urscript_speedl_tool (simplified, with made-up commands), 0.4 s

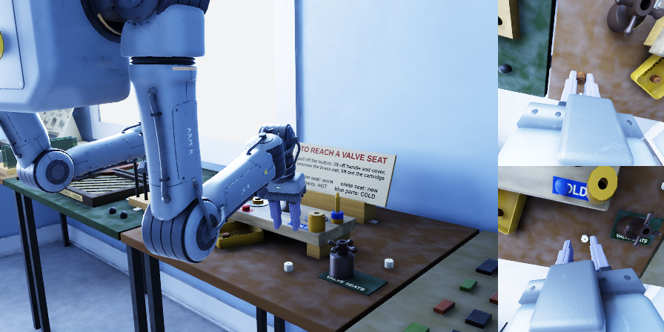R 74 383 1049, 11 97 22, 91 -1 -41, 34. L -242 406 1358, 8 99 12, 76 2 -65, 18. Base. Camera 496, -1 23 97, 100 4 0

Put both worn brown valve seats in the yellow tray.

right: speedl(in_tool([0.000, 0.000, 0.000, 0.00, 0.00, 0.00]), a=5)
right: rq_move(161)
left: speedl(in_tool([0.000, 0.001, 0.000, 0.00, 0.00, 0.00]), a=5)
left: rq_move(230)
set_base([-0.058, -0.281, -0.008])
